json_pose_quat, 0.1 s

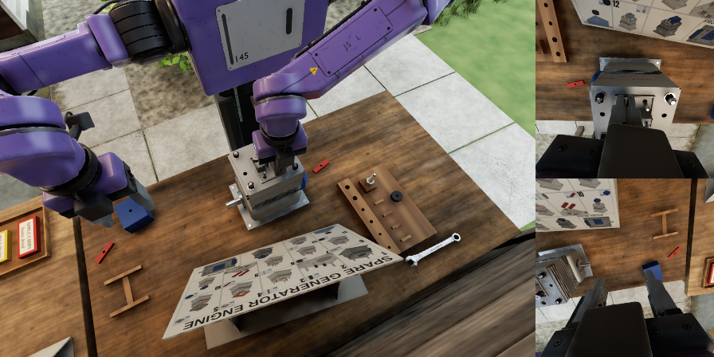R 390 -383 1125, 0 0 -100, -1 -100 0, 60. L 382 -87 1026, 0 0 -100, -16 -99 0, 5. Base. Camera 643 -215 1539, -43 16 -89, 42 91 -4
{"right": {"position": [0.390, -0.383, 1.125], "rotation": [0.001, 1.000, -0.005, 0.000], "gripper": 0.060}, "left": {"position": [0.382, -0.087, 1.026], "rotation": [0.002, 0.997, -0.082, 0.001], "gripper": 0.005}, "base": [0.000, 0.000, 0.000]}

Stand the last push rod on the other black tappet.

{"left": {"position": [0.382, -0.086, 1.026], "gripper": 0.020}}
